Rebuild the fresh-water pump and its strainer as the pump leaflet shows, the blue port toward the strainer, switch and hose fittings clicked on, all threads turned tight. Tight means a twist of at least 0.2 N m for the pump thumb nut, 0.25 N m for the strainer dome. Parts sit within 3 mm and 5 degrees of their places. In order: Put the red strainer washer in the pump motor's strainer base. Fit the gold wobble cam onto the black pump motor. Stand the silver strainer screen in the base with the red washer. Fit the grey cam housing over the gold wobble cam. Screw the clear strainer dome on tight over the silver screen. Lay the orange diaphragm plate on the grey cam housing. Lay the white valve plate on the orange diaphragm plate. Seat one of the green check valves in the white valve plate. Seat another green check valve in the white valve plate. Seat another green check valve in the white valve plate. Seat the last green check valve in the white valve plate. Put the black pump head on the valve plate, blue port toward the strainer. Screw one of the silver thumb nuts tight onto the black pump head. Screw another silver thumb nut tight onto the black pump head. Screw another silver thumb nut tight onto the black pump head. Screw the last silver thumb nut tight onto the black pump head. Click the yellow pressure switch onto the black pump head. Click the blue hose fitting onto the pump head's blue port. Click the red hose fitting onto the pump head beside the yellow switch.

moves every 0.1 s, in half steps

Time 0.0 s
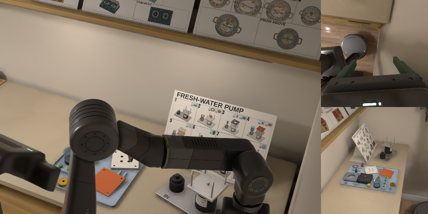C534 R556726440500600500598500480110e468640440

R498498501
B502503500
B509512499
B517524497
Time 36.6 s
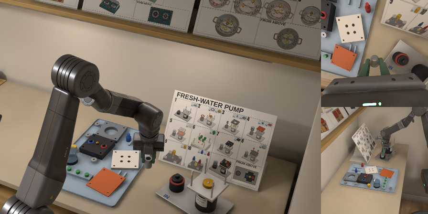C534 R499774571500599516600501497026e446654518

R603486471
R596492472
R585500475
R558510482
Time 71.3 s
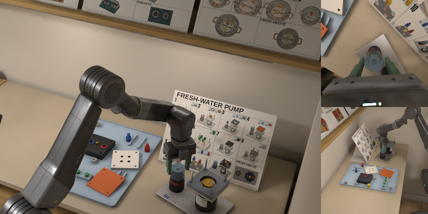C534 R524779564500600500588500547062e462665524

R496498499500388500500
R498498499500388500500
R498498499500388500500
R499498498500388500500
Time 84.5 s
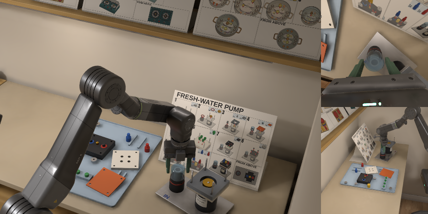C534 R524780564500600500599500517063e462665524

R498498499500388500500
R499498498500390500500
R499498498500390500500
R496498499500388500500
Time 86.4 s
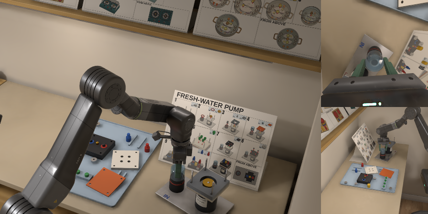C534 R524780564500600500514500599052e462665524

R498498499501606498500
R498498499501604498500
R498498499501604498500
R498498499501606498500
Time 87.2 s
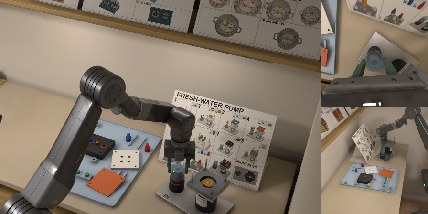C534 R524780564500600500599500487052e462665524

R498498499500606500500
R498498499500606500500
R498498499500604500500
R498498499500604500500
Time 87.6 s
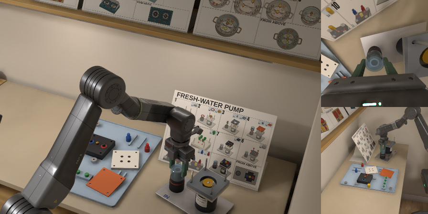C534 R524780564500600500561500421052e462665524

R498498499500606500500
R498498499500606500500
R498498499500606500500
R498498499500604500500
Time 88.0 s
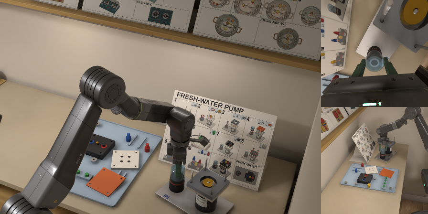C534 R524780564500600500487500401052e462665524

R498498499500604500500
R498498499500606500500
R498498499500606500500
R498498499500600500500
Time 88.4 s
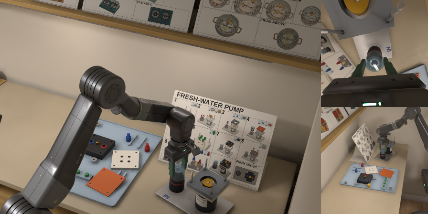C534 R524780564500600500421500439052e462665524

R498498499500572500500
R498498499500544500500
R498498499500532500500
R498496499500530500500
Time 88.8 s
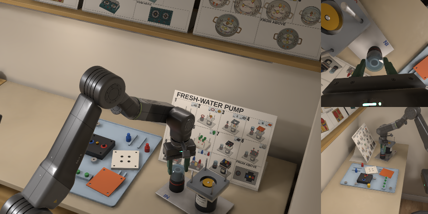C534 R524780564500600500404500474052e462665524

R498496499500522500500
hold
hold
R498498499502508501510
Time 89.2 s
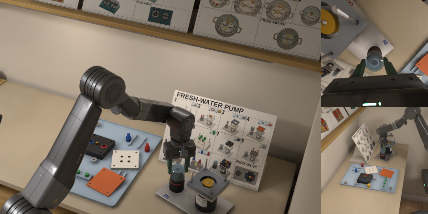C534 R524780564500600500402500480052e462665524

R498498499502508501509
hold
R497498497
R497494497
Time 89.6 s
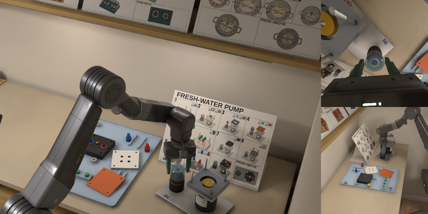C534 R524780564500600500401500483061e462665524

R497472497
R498448499
R497420497
R494406498498500499537
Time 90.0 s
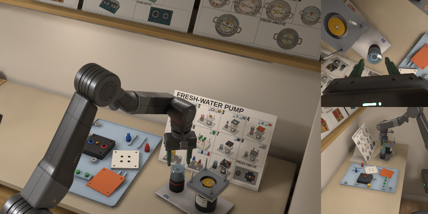C534 R524767564500600500401500483061e459661521

R488404499498496499500
R477420500498490499500
R465462499496472499500
R454504500492452498500
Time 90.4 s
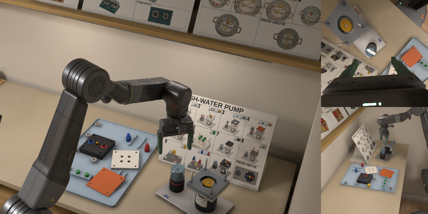C534 R519755564501600498405500469098e452655516

R444526500490438497500
R438530500490434497500
R436532500491434496500
R434532501493434494500
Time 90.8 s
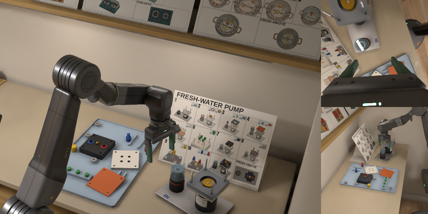C534 R506762565506600493431499428098e446653518

R434532501494434492500
R435532502494436492512
R435534504494436492500
R434534506496434491500
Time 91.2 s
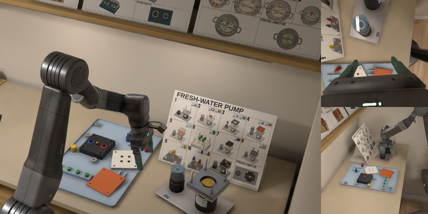C534 R492770566516598493473498404102e438651518

R434532506498434491500
R434532506498434491500
R434532506501434490500
R434532506503434490500
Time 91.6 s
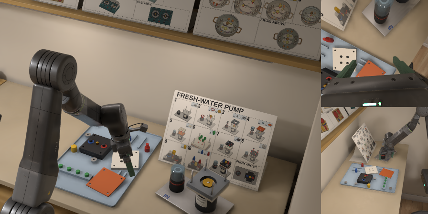C534 R479777568525597503523497403110e430649519

R433532505503436490500
R434534507504436491500
R436532508504434493500
R442530508506438493500
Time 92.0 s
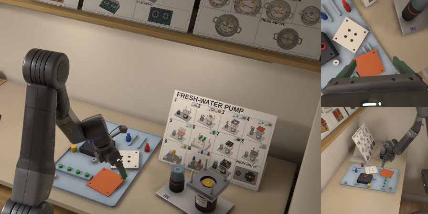C534 R465784570526595518566496425110e425649520

R459524506505456495500
R475518502504474499500
R483514502502482499500
R485512502502482499500
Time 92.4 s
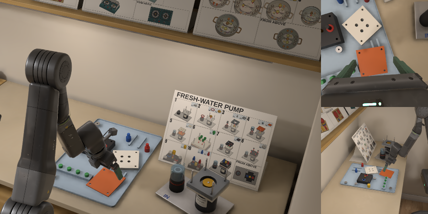C534 R459788571524594525580496440110e426651522

R485512502502484499500e533506500
R486518498502490501500e543510503
R486526496e544514507
R490520497
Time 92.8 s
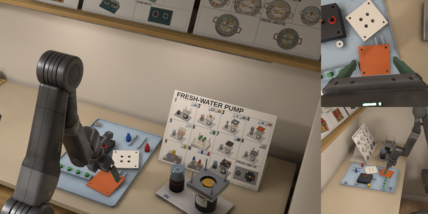C534 R456793571522594527584496445110e434653524

hold
hold
hold
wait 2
R502500501
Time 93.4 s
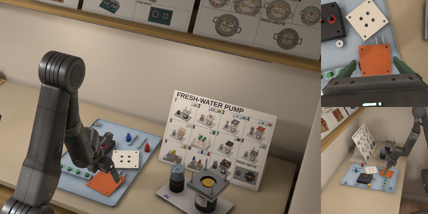C534 R456793571522594527584497445110e435653524

hold
hold
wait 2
R501498498
hold
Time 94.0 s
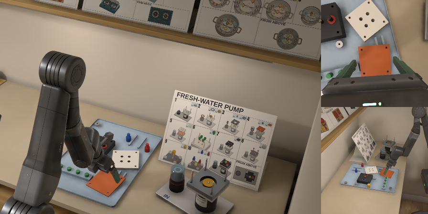C534 R456793571522594527584497445110e435653524

hold
hold
R499498498500504500500
R499500498499508502500
R499500498499508502500
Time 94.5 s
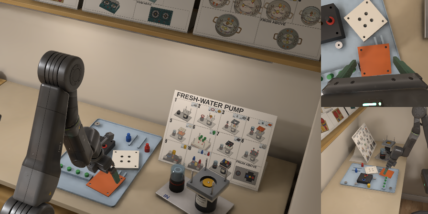C534 R456793571522594527582497442110e434653524

R501500498499508502500
R501498498498508501500
R499498498498510501500
R497498497498510501500
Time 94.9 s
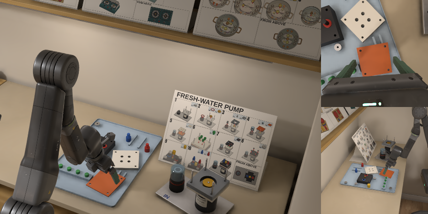C534 R456793570522594524578498437110e431653526

R501500498499510502500
R501500498499518504500
R501500496497526505500
R497500495496532509500
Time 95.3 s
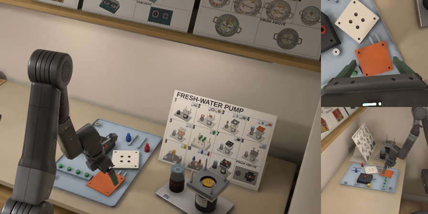C534 R457793570522596519567499426110e426654528

R495500495496534509500
R495500495497536510500
R497498495497538510500
R499498496499536510500
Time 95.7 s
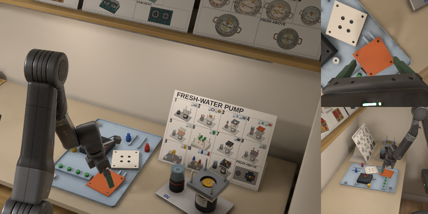C534 R456793569519598512545502411110e423654529

R499500498499536510500
R499500498499536510500
R499500498501536511500
R499498498501536511500
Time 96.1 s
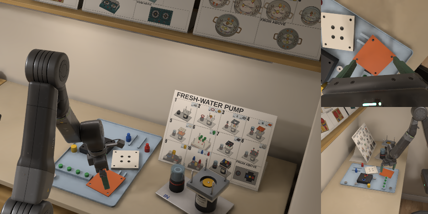C534 R456794569514599508519505402110e424654529

R499498496502536509500
R499500498504536509500
R497500497504536509500
R499500498506536510500
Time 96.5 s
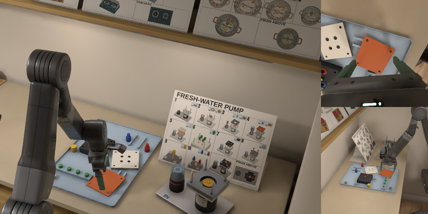C534 R455794569509599507491508401110e425654529

R498498499506536510500
R498498499506536508500
R498498499506534508500
R499498498507530506500
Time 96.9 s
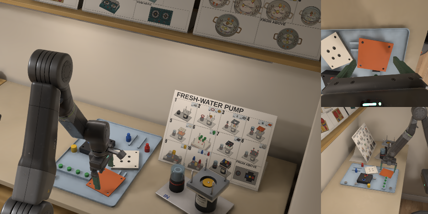C534 R455794569505599510465511407110e426654528

R501498498505524505500
R499500498503514503500
R498500499501506502500
R498500499500504500500
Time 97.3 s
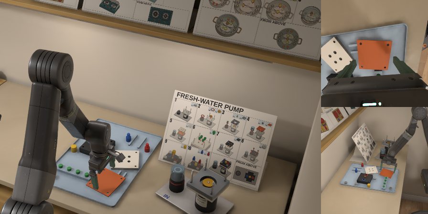C534 R455794569503599512456512411110e427654528

R501498498500504500500
R499498498502504501500
R499498498502504501500
R499500498502504501500
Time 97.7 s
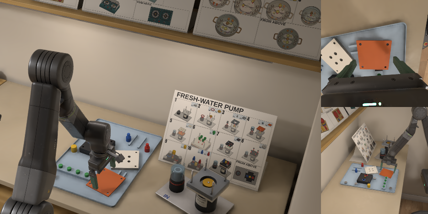C534 R455794569504599512453513412110e427653527

R500500500502504501500
R500498500500504500500
R500498500499504502500
R499498498501504502500
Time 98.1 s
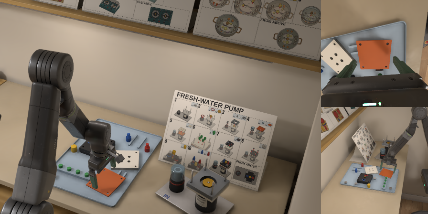C534 R455794569503599513451512414110e427654528

R499500498502506501500
hold
R499498498502504501500
R501498498502506501500
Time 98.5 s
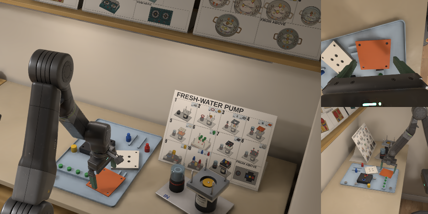C534 R455794569503599514447513416110e427653527

hold
R498500499500502500500
hold
hold
R501498498
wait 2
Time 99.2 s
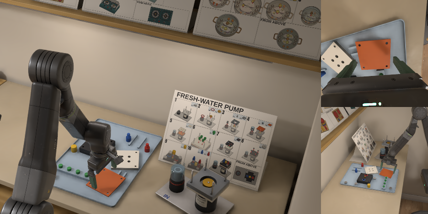C534 R455794569503599514446513417110e427653527

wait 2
R500512500
R500524500502500501500
R500526500
R500518500
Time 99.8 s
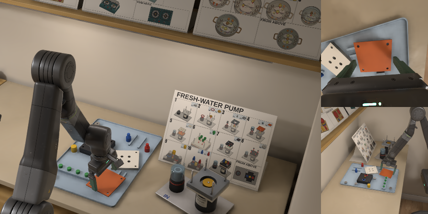C534 R455798570503599514446514417110e428656531

R500510500
R501506502
R501504502
R501500502498500501500
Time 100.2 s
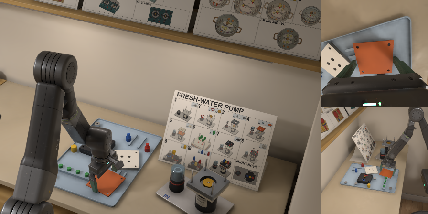C534 R455800570503599514446514417110e429657533

R502500501497500503500
R502502501497500503500
R502502501498500501500
R502500501
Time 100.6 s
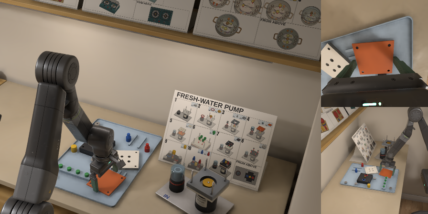C534 R456800571501599512446511417110e429658534

R500500500498500499500
hold
hold
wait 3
R499500496
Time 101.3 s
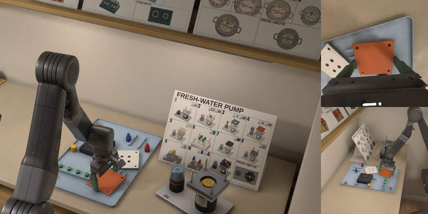C534 R456800571501599511446510417110e429658534

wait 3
R499500498500500500490
R499500498500500500490
R499500498500500500490
hold
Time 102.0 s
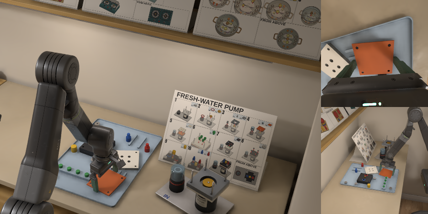C534 R456800571502599511446510417110e429658534

hold
hold
R499488498
R499468498
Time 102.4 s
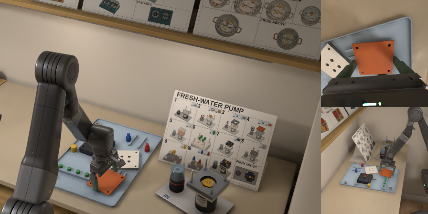C534 R456799571501599511446510417109e429658533

R512446495
R534434488
R556430482499502502500
R574436478498504501500
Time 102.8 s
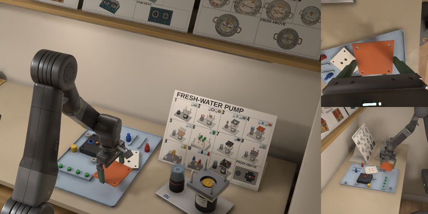C534 R465785568501599511445510417109e430651522

R583440476496504501500
R583442474
R584442472498502501500
R584442472498504501500
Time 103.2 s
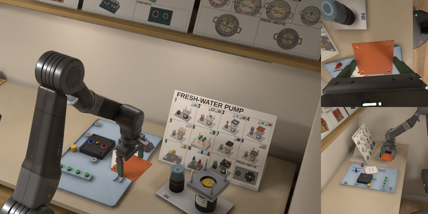C534 R483773563499600509443507418109e436648513

R583444474498504501500
R583442474
R583442474498502499500
R584444472496504501500
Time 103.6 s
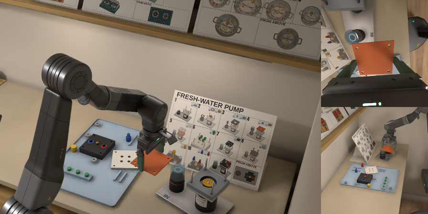C534 R501761558499600508441505419109e441648508

R586450473496504501500
R590458472498504501500
R593468471
R595478469498504499500
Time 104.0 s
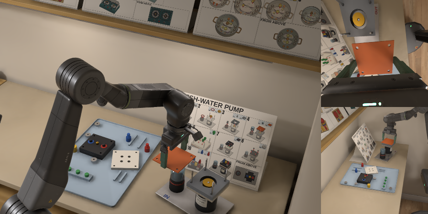C534 R521752552497600506439503421109e450650507

R597486470496504501500
R597490470
R594496471498502499500
R586502473498504499500
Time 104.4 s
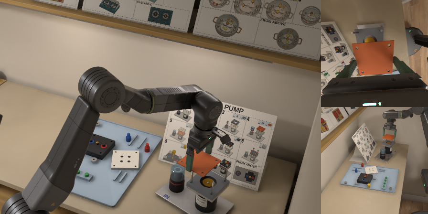C534 R543751545496600504437501422109e464657508

R563510479
R537518487
R514516493
hold
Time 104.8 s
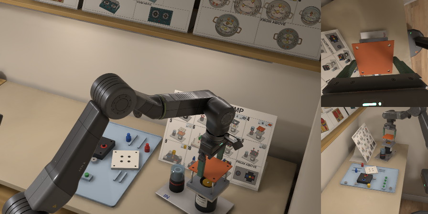C534 R550755543496600503437500423109e471663509

hold
hold
hold
hold
R496498499
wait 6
R496500499
R496504499
R498508499501500502500
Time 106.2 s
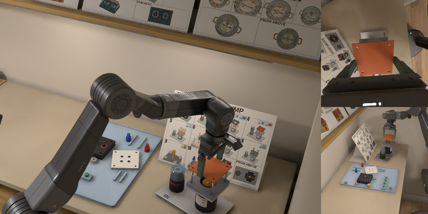C534 R550755543497600503437500423109e471663510

R499510498
R499510498
R496508499
R496506499
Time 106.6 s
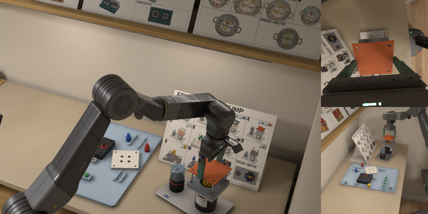C534 R550758543495600504437500423109e472664510

hold
hold
hold
R496516499
R496534499
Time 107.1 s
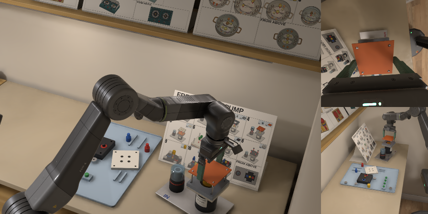C534 R550760543495600504437500423109e473664510

R499546498
R499544498
R499536498
R496524499501500498510
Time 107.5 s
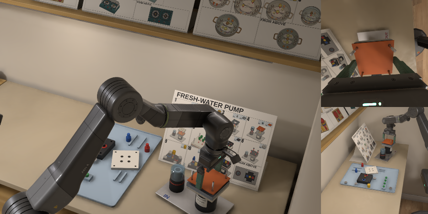C534 R550769543495600504437500423109e475667512

R496510499
hold
R496498501
R493496502
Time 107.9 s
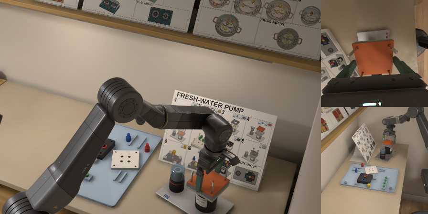C534 R550771544496600504437500423110e475668512

R491494504
R491492504
R491492504
R491492504
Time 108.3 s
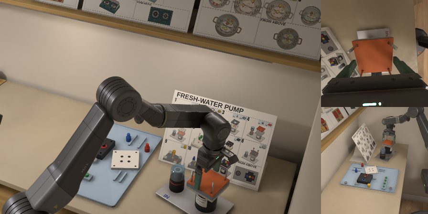C534 R548770545496600504437500423110e474667512

R491494504
R493492502
R496486501
R496480499
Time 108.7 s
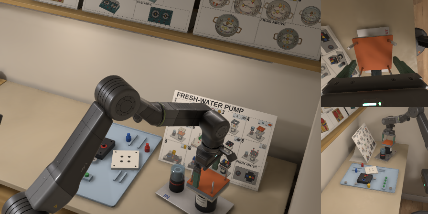C534 R547768545496600504437500423110e473666512

R496474499
R498472499
R498480499
hold
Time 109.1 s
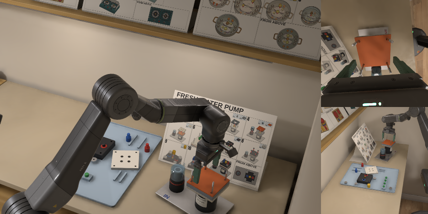C534 R547763546496600504437500423110e472665512

hold
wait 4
R497470497
R493444502
R468442520500494500500
